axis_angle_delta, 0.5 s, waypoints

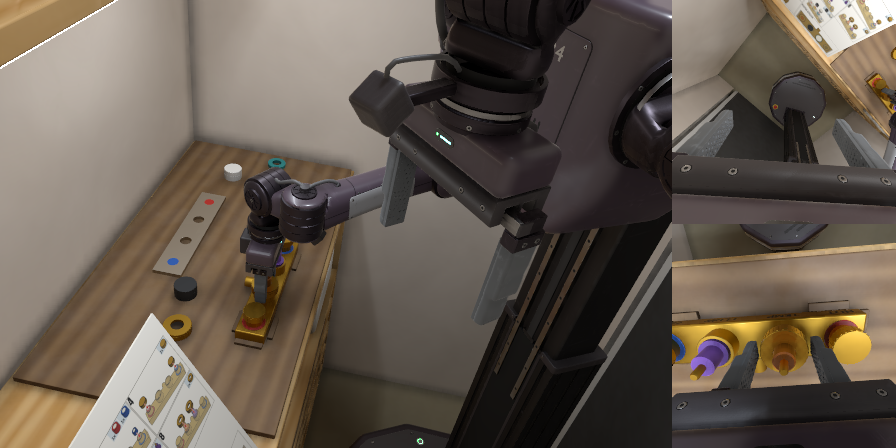R 368 -230 66, 0 0 -100, 46 89 0, 57. L 354 230 532, 0 0 -100, 19 -98 0, 110. Base. Camera 564 512 809, -31 -73 -61, -94 31 11

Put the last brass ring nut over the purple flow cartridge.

right position: 2.6 0.5 3.2; rotation: 0.01 -0.03 1.00 17.9; gripper: 6.6
left position: -0.1 0.0 0.0
base: 0.0 0.0 0.0
